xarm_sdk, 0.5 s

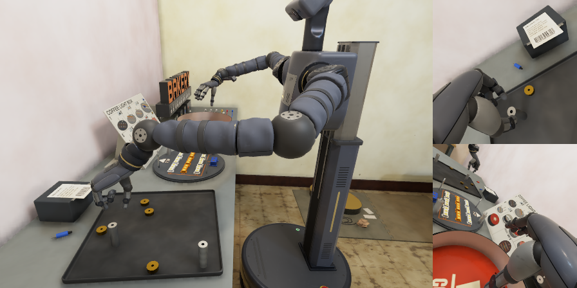R 450 -420 209, 25 36 -90, 52 73 44, 96, tips 15 -12 123, 21 106 124, 4 106 125, -13 107 122, -28 104 102. L 662 424 118, 2 -1 -100, -99 -12 -2, 19, tips 15 -23 124, 15 -71 126, 6 -44 74, -10 -40 66, -21 -39 59. Base. Camera 404 964 504, -1 -93 -37, -100 1 0
right.set_servo_cartesian([450.3, -420.5, 208.7, 153.8, 0.0, 144.7])
right.set_gripper_position(850)
right.move_thumb(15.0, -12.1, 123.1)
right.move_index(21.1, 105.7, 124.2)
right.move_middle(4.0, 106.4, 125.3)
right.move_ring(-12.5, 106.7, 121.6)
right.move_little(-28.2, 104.4, 102.2)
left.set_servo_cartesian([662.5, 423.8, 117.9, -179.1, -0.5, -82.9])
left.set_gripper_position(165)
left.move_thumb(15.0, -23.4, 124.4)
left.move_index(14.9, -70.6, 125.7)
left.move_middle(5.8, -43.5, 74.0)
left.move_ring(-9.8, -40.1, 66.1)
left.move_little(-21.2, -39.2, 59.4)
base.move(0.0, 0.0, 0.0)

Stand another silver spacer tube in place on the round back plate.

right.set_servo_cartesian([450.4, -420.5, 208.7, 153.8, 0.0, 144.8])
right.move_thumb(14.9, -12.0, 123.1)
right.move_index(21.1, 105.6, 124.3)
right.move_middle(3.9, 106.3, 125.3)
right.move_ring(-12.6, 106.7, 121.6)
right.move_little(-28.2, 104.3, 102.2)
left.set_servo_cartesian([670.9, 442.2, 94.1, -179.2, -0.2, -80.1])
left.set_gripper_position(166)
left.move_thumb(15.2, -23.9, 124.4)
left.move_index(15.5, -70.8, 125.6)
left.move_middle(5.7, -43.6, 74.2)
left.move_ring(-9.8, -40.1, 65.9)
left.move_little(-20.9, -39.2, 59.4)
base.move(0.1, 0.0, 0.0)
